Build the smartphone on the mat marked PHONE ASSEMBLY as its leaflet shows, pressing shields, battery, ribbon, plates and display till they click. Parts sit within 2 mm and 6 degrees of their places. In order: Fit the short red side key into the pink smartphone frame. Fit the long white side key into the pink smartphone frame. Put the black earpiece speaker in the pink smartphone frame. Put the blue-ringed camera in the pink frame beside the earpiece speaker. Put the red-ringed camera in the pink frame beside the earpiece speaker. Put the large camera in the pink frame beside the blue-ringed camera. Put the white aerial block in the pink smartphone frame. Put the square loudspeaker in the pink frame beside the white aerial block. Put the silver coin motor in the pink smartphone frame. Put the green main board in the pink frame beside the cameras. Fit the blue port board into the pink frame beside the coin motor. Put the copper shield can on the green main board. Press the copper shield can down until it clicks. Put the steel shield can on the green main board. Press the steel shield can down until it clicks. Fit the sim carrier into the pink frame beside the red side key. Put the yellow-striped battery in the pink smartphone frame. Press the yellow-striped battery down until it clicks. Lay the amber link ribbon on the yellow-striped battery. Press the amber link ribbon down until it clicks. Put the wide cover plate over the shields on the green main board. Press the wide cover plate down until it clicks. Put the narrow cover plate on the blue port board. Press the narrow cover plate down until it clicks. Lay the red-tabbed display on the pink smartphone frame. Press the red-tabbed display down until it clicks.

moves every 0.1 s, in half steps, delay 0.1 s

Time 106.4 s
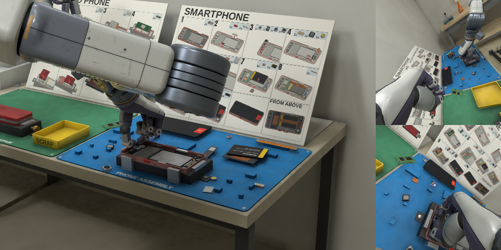C521 R477629560496600495559507580004t518533607i519559608m507544565r490541558l478541553e506566471 L430581622517598489407520530000t514461623i521452625m504451624r488449622l472447610e344556583

R502490501t500501500m500499507l501497503
Ri499501500m499500506r501497504l501498504
Rm499500504r501497504l500499502
Rm500500503l500500502
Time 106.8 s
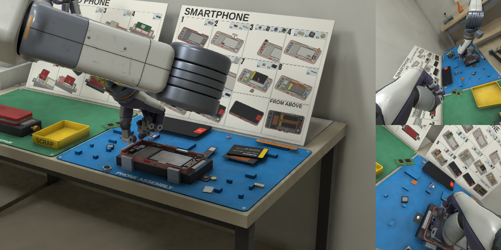C521 R477628560496600495559506580004t518533607i518561608m506543572r491539562l479539556e506566471 L430581622517598489407520530000t514461623i521452625m504451624r488449622l472447610e344556583

R504500502t500499500i500501500m500500502r500500502l500500502
R525500513500496500500
R548498528503492499500l500500502
R573500542503488499500r500501501
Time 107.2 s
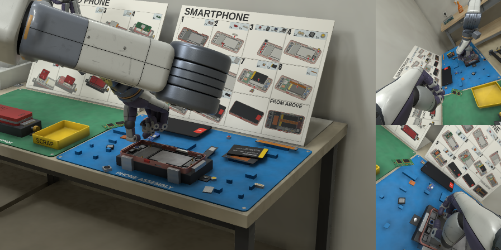C521 R482628563496600495557506582005t518533607i518562608m506543574r491539564l478539558e506565471 L430581622517598489407520530000t514461623i521452625m504451624r488449622l472447610e344556583

R590500548503486499500e505482507
R597500552504484497500l501500501
R597502552504484497500r499501501
R594506553505486498500
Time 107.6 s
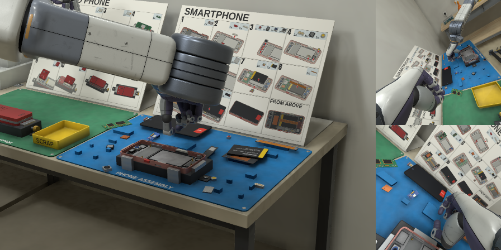C521 R502628574498600496547504588005t518532607i518562608m506543574r490540565l479539559e507562474 L430581622517598489407520530000t514461623i521452625m504451624r488449622l472447610e344556583

R598508555505486498500
R596514554504484497500
R589520550504486497500
R568528539504490497500 Li500499500
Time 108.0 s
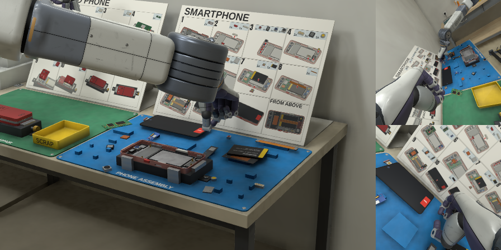C521 R523631586499600499537501593005t518532607i518562608m506543574r490540566l479539560e504564484 L430581622517598489407520530000t514461623i521451625m504451624r488449622l472447610e344556583

R542532523504494497500
R519522510
hold
hold
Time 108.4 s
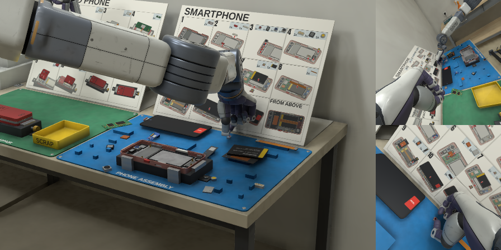C521 R528636589500600500535500594005t518532607i518562608m506543574r490540566l479539560e502567488 L430581622517598489407520530000t514461623i521452625m504451624r488449622l472447610e344556583

hold
R500506500498502499500
R500510500498504499500 Li501498500
R498510499
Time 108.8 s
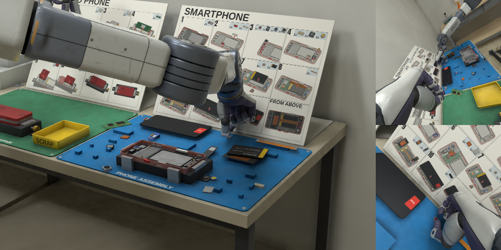C521 R528636589500600500536500593005t518532607i518562608m506543574r490540566l479539560e502567489 L430581622517598489407520530000t514461623i521452625m504451624r488449622l472447610e344556583

R498510499
R500508500
R500506500
R500504500
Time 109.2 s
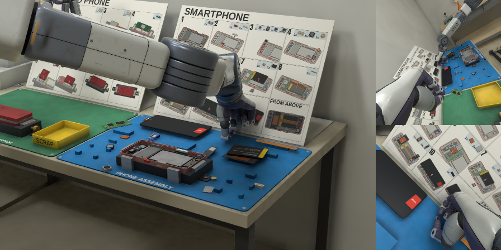C521 R528638589500600500536500593005t518532607i518562608m506543574r490540566l479539560e502568489 L430581622517598489407520530000t514461623i522452625m504451624r488449622l472447610e344556583

hold
hold
Rt500505500i501495500
hold
Ri501495500
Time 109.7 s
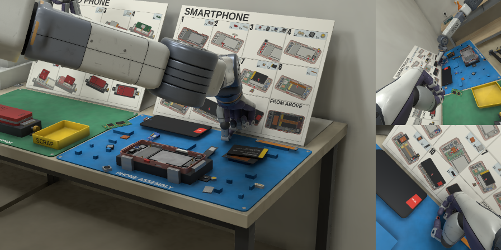C521 R528638589500600500536500593000t518536607i519558608m506543574r490540566l479539560e502568489 L430581622517598489407520530000t514461623i522452625m504451624r488449622l472447610e344556583

Ri500495500 Li500498500
Ri500495500
Rt500498499i500498499
Rt501501497i501497497m500500497r500500497l500500498
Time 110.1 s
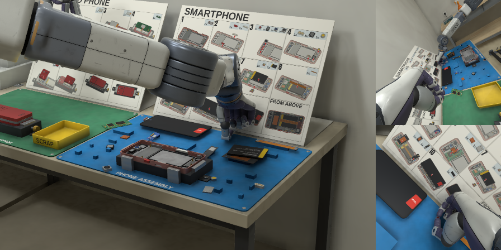C521 R528638589500600500536500593000t518536607i519555609m506543574r490540566l479539560e502568489 L430581622517598489407520530000t514461623i522452625m504451624r488449622l472447610e344556583

hold
Rt500505498i500496498m500500497r500500497l501500497
Rm500500497r500500497
Rm500500497l501500498
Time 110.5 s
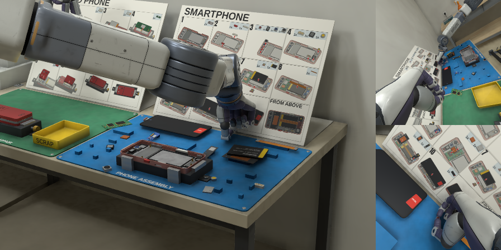C521 R528638589500600500536500593000t518535606i519555608m506544570r490540562l479539557e502568489 L430581622517598489407520530000t514461623i521452625m504451624r488449622l472447610e344556583

Ri501496498m500500497r500500497l500500498
Rm500500497l500500498
hold
R500492500m500501498r500501498l500501498
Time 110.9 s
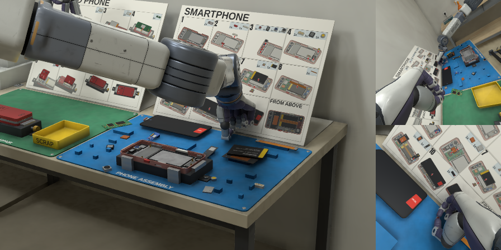C521 R528638589500600500536500593000t517536606i519555608m506544566r490540560l479539554e502568489 L430581622517598489407520530000t514461623i521452625m504451624r488449622l472447610e344556583

R498482499
R490466493500502500500
R475454484e518474471 Li500498500
R449454468500506500500m500500499r500502499l500501499e521470452
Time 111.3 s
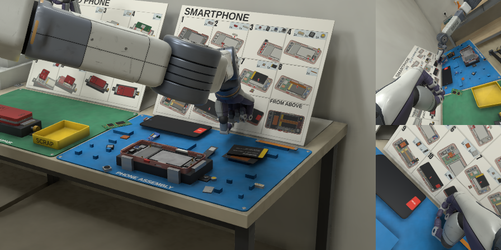C521 R525632587500600500537500593000t517536606i519555608m506545565r490541558l478540553e504565485 L430581622517598489407520530000t514461623i521452625m504451624r488449622l472447610e344556583

R425462453500508500500
R412474444500508500500
R410480443499508502500
R410488443499510502500
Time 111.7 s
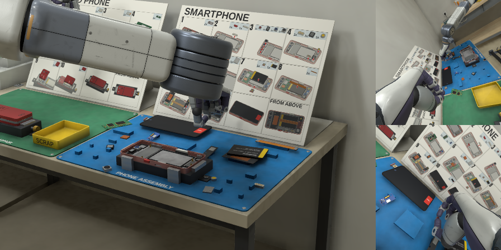C521 R508625576501600500543499590000t517536606i519555608m506545564r490542557l478541552e507560473 L430581622517598489407520530000t514461623i521452625m504451624r488449622l472447610e344556583

R407494441499510502500 Li501498500
R406498443499508502500
R409500442499508502500
R407504441499508502500
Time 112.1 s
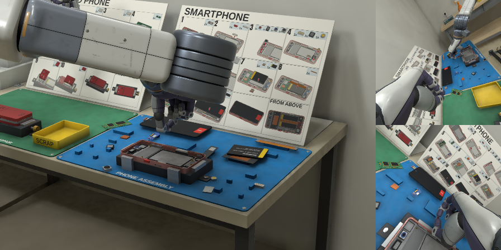C521 R488624563500600501549499587000t517536606i519555608m506545564r490542557l478541552e508560466 L430581622517598489407520530000t514461623i522452625m504451624r488449622l472447610e344556583

R414508445497508501500
R430512458497508501500e497512505
R452518472
R476522485500502500500
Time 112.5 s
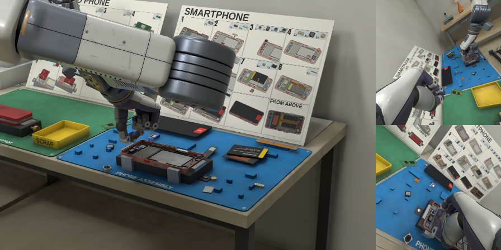C521 R473626554500600500554500584000t517536606i519555608m506545564r490542557l478541552e507562465 L430581622517598489407520529000t514461623i522452625m504451624r488449622l472447610e344556583

R492526494
R500518500
hold
hold
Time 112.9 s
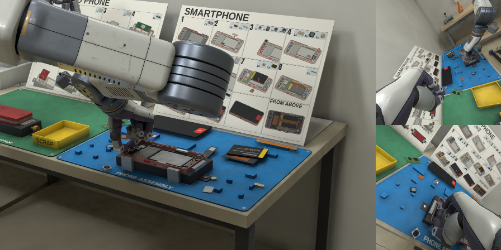C521 R472630553500600500554500584000t517536606i519555608m506545564r490542557l478541552e506564466 L430581622517598489407520530000t514461623i522452625m504451624r488449622l472447610e344556583

hold
R500500500502510501500
R498500499502518501500
R497502501502514501500
R499502502
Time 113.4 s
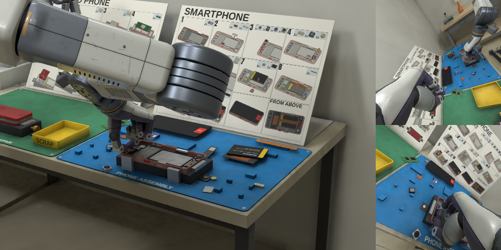C521 R472630553500600501561499580000t517536606i519555608m506545564r490542557l478541552e506566467 L430581622517598489407520530000t514461623i522452625m504451624r488449622l472447610e344556583

R500504500 Li500498500
hold
R500502500
hold
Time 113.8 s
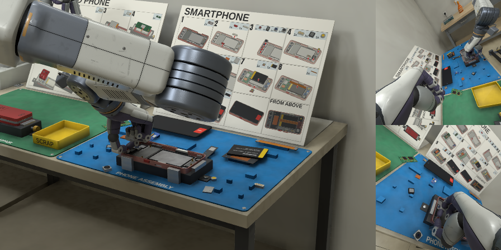C521 R472631553500600502561499579000t517536606i519555608m506545564r490542557l478541552e506566467 L430581622517598489407520530000t514461623i522452625m504451624r488449622l472447610e344556583

Li500498500
hold
Rt501503499
Rt500501500i500499500
Rt500499500i500501500
R500494500t500497500i500504500
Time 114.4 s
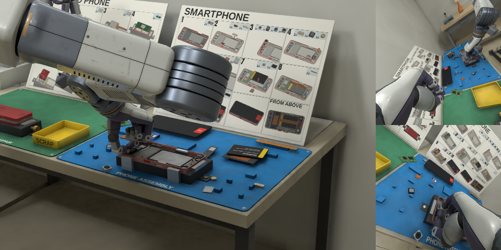C521 R472631553500600502561499579000t517535607i519555608m506545564r490542557l478541552e506566467 L430581622517598489407520530000t514461623i521452625m504451624r488449622l472447610e344556583

R500488500t500496500
R500484500t500499500i499505500m500499504r500499502l501498502
R500484500i499503500m500500506r500497504l500499503
R500488500m500500506r500498506l500499504
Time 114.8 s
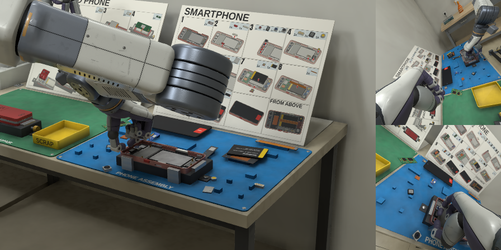C521 R472628553500600502561499579004t517533606i518560608m506544567r490542558l478540553e506565467 L430581622517598489407520530000t514461623i521452625m504451624r488449622l472447610e344556583

Rm500500505
Rr500501503
Rm500500502r500500502l500500502
R498500499500496500500t500496500i499504499m500500502r500500502 Li501498500
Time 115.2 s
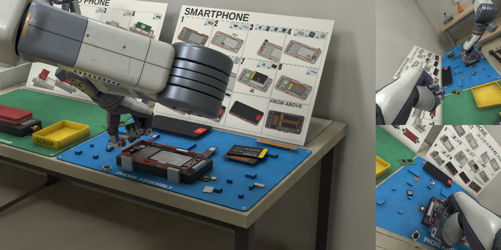C521 R472627553500600502561499579004t517533606i518561608m506544573r490540564l478540556e506565467 L430581622517598489407520530000t514461623i521452625m504451624r488449622l472447610e344556583

R495500497499484497500r500500502
R489500494501470494500l501500501 Li500497500
R484500491502454492500i500501500
R481500490502444492500t500499500l501500501
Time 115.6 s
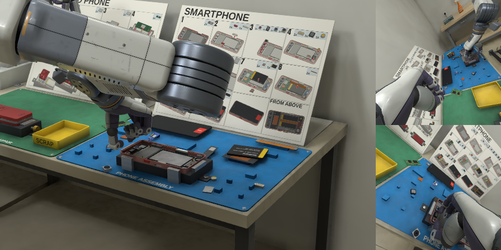C521 R470627553502600502548497588010t517530606i517565607m506544574r490540566l478540558e507562463 L430581622517598489407520530000t514461623i521452625m504451624r488449622l472447610e344556583

R479502489500440491500l500499501
R479504489501440489500
R478506490499440488500 Li501498500
R479510489497440489500
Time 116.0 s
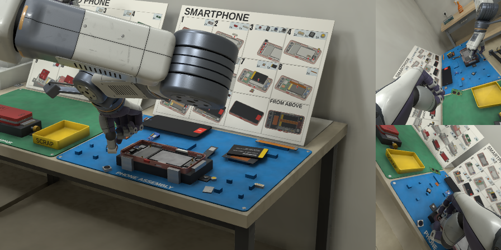C521 R466628550509599505505495600010t517529606i518565608m506544574r490540566l479539559e508557458 L430581622517598489407520530000t514461623i521452625m504451624r488449622l472447610e344556583

R481516490497440489500
R482522491497444489500
R485530494498458492500e502496513
R490532497498474495500e501504512
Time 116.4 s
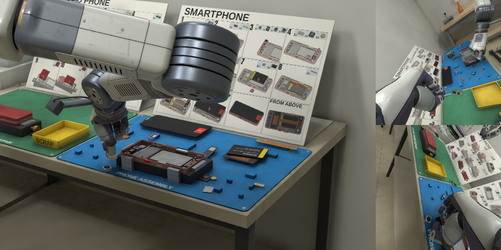C521 R462632548515599507463499593010t517529606i518565608m506544574r490540566l478539559e508556459 L430581622517598489407520530000t514461623i522452625m504451624r488449622l472447610e344556583

R496522498499488497500e499506506
hold
hold
hold
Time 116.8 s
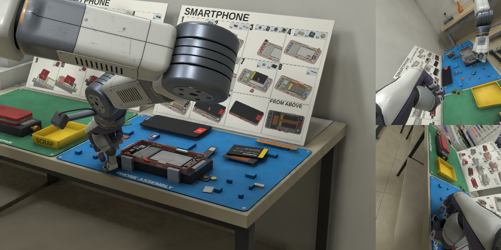C521 R461635548516598508456500590010t517529606i518565608m506544574r490540566l478539559e508557460 L430581622517598489407520530000t514461623i522452625m504451624r488449622l472447610e344556583

R498504499499498502500
R498510499
R498512499
R500508500
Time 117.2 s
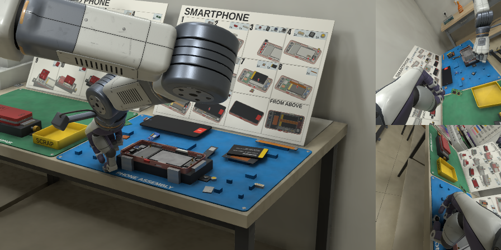C521 R461637548515599508455500589010t517529606i518565608m506544574r490540566l478539559e508557460 L430581622517598489407520530000t514461623i522452625m504451624r488449622l472447610e344556583

R500506500 Li500498500
R500506500
hold
hold
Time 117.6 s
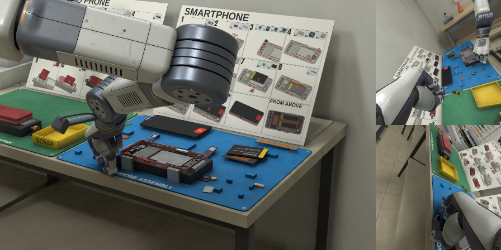C521 R461638548515599508455500589010t517529606i518565608m506544574r490540566l478539559e508558461 L430581622517598489407520530000t514461623i522452625m504451624r488449622l472447610e344556583

Rt500505500i500495500
hold
Ri500495500
Ri501495500
Rt500498500i500499500
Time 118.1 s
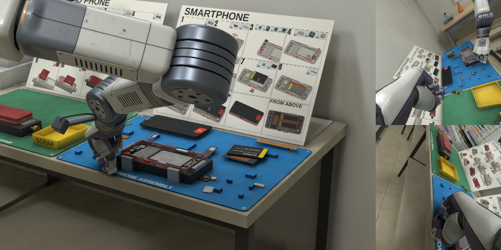C521 R461638548515599508455500589004t517533607i518560608m506544574r490540566l478539559e508558461 L430581622517598489407520530000t514461623i522452625m504451624r488449622l472447610e344556583

Rt500500499i500498499m500500499r500500499l500500499
Rt500502498i500498498m500500497r500500497l501500497
Rt501504498i501496498
Rm500500497r500500497l501501497
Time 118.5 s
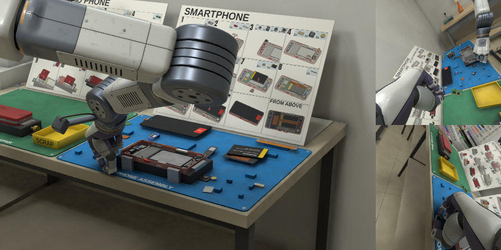C521 R461638548515599508455500589004t517533606i518560608m506544572r490540564l479539558e508558461 L430581622517598489407520530000t514461623i522452625m504451624r488449622l472447610e344556583

Rt500503499i501495498m500500497r500500497l501500498
Rm500500497l500500498
Rm500500497r500500497l500500498
R500494500
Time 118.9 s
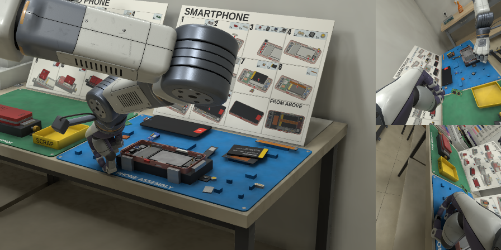C521 R461638548515599508455500589004t518533606i518559608m506544569r491540561l479539555e508558461 L430581622517598489407520530000t514461623i522452625m504451624r488449622l472447610e344556583

R500484500m500500497r499501498l500501498
R503466504500506500500
R507454508500512500500
R517456516499526502500m500501499r500501499l500501499
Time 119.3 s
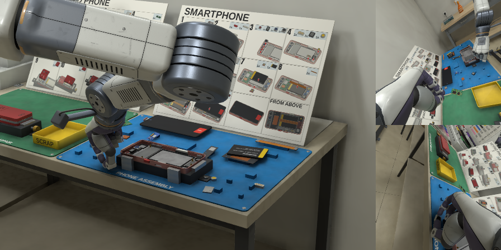C521 R461632549515599507459500591004t518533607i518559608m506544565r490541559l479540553e508555460 L430581622517598489407520530000t514461623i522452625m504451624r488449622l472447610e344556583

R526462523499540502500
R528472529501546503500
R528480529499548502500
R530486530499548502500
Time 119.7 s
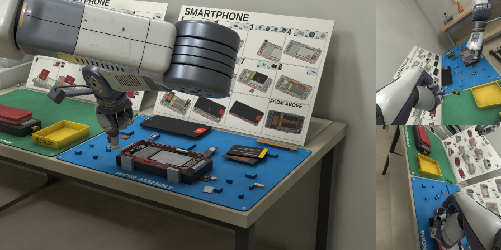C521 R467625554515599501490500599004t518533607i518559608m506545565r490542558l478541552e508557462 L430581622517598489407520530000t514461623i522452625m504451624r488449622l472447610e344556583

R530490530500550500500
R530496530499550497500
R530500530499548497500e493520546
R530502530499548497500e490524549
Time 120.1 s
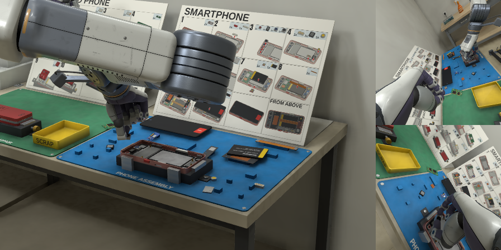C521 R474624560514599496527500596004t518533607i518559608m506545565r490542558l478541552e507562470 L430581622517598489407520530000t514461623i522452625m504451624r488449622l472447610e344556583

R529506527497546496500e486530547
R521514520499538497500e485528540
R515516515499526497500e489518528
R507522508499512497500
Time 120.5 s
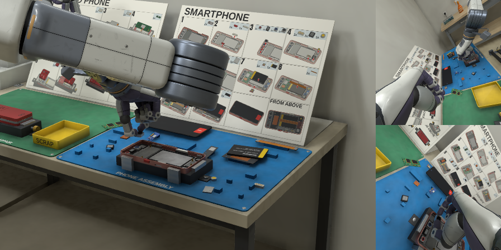C521 R478626564514599491551500586004t518533607i518559608m506545565r490542558l478541552e505567478 L430581622517598489407520530000t514461623i522452625m504451624r488449622l472447610e344556583

R501524503
R498516499
hold
hold
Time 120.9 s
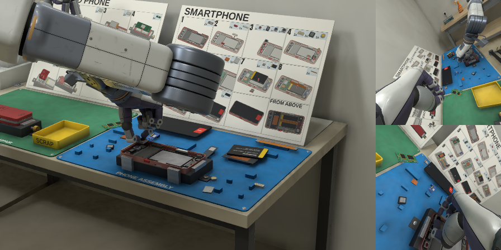C521 R479629565515598490554500584004t518533607i518559608m506545565r490542558l478541552e504568479 L430581622517598489407520530000t514461623i522452625m504451624r488449622l472447610e344556583

hold
R500500500500504500500
R500500500500508500500
R500502500500506500500
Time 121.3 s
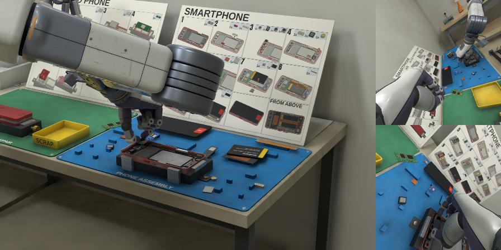C521 R479629565514598490556500583004t518533607i518559608m506545565r490542558l478541552e503569480 L430581622517598489407520530000t514461623i522452625m504451624r488449622l472447610e344556583

R500504500
R500504500
R500504500
hold
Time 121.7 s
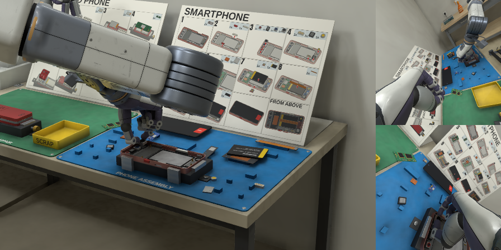C521 R479630565514598490557500582004t518533607i518559608m506545565r490542558l478541552e503569480 L430581622517598489407520530000t514461623i522452625m504451624r488449622l472447610e344556583

hold
hold
Rt500502499i500498500
Rt499500500i500499500
R500494500t500498500i500502500 Li500498500
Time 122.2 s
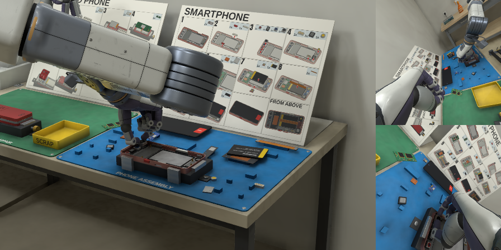C521 R479630565514598490557500582004t517533607i518559608m506545565r490542558l478541552e503569480 L430581622517598489407520530000t514461623i522452625m504451624r488449622l472447610e344556583

R500488500
R500484500i500503500m500500501r500500501l500500501
R500484500m500499505r500500502l500499504
R500490500t500501500m500499507l500499503 Li501498500
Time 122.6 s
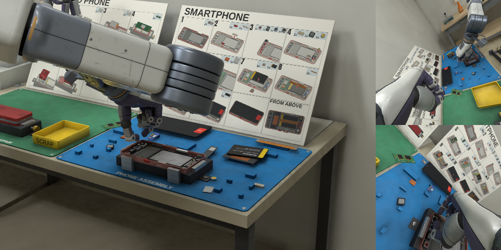C521 R479627565514598490557500582007t517531607i518562608m506544568r490542559l478540554e504568480 L430581622517598489407520530000t514461623i521452625m504451624r488449622l472447610e344556583

Rm500499507r500497504
Rr500497504l501499503
Rm500500502
R503498499500498500500t500495500i499505499m500500501r500500502l501499503
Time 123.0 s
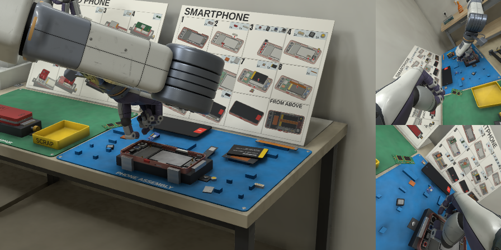C521 R479627565514598490557500582006t517531607i518562608m506543573r490539564l479539557e504568480 L430581622517598489407520530000t514461623i522452625m504451624r488449622l472447610e344556583

R515492490499490502500l500500502
R529488479500480504500i499504500m500500501r500501501
R548490469498470508500r500501501l500500501
R559494462497462510500r500501501
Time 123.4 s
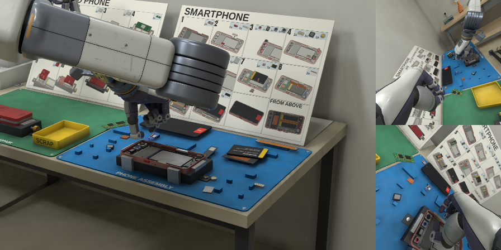C521 R485625561513599491545503589013t517527607i517567608m506543574r490539565l478539559e507562471 L430581622517598489407520530000t514461623i522452625m504451624r488449622l472447610e344556583

R564494457498458508500r500501501
R564496457498456508500
R563498459500458509500
R565500460500458509500
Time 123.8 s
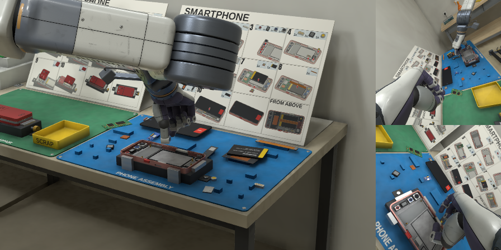C521 R498624552509599492515506599014t518527607i517567608m506543574r490540566l479539559e509550455 L430581622517598489407520530000t514461623i522452625m504451624r488449622l472447610e344556583

R566500458501458507500
R562502461501460507500 Li500498500
R562504461501460507500
R558504463502460505500
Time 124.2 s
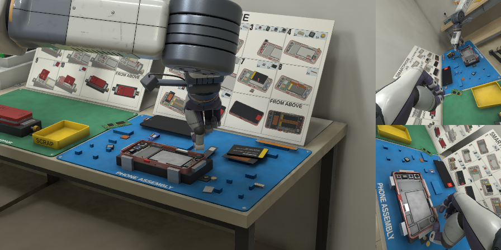C521 R513625542506600495481506598014t518527607i517567608m506543574r490540566l479539559e508543447 L430581622517598489407520530000t514461623i522452625m504451624r488449622l472447610e344556583

R558504463502460505500
R560508460501458507500
R562512461502456505500
R562514461502456505500
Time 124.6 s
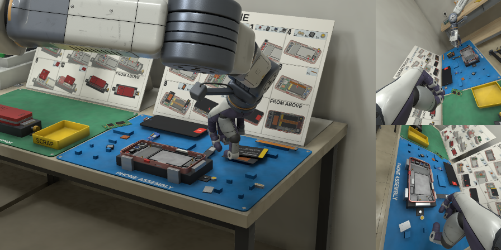C521 R525626535503600497455504589014t518527607i517567608m506543574r490540566l479539559e508544448 L430581622517598489407520530000t514461623i522452625m504451624r488449622l472447610e344556583

R562520461502456505500
R559526462503458504500
R546534470503468504500
R529540479501480503500e500528538
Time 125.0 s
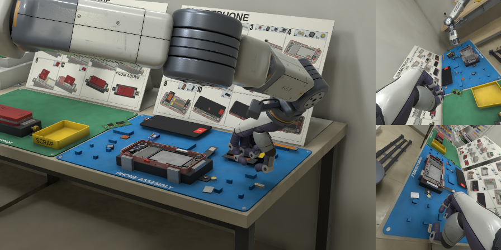C521 R538633526499600500430499571014t518527607i517567608m506543574r490540566l479539559e509552455 L430581622517598489407520530000t514461623i522452625m504451624r488449622l472447610e344556583

R514530491500490500500
hold
hold
hold
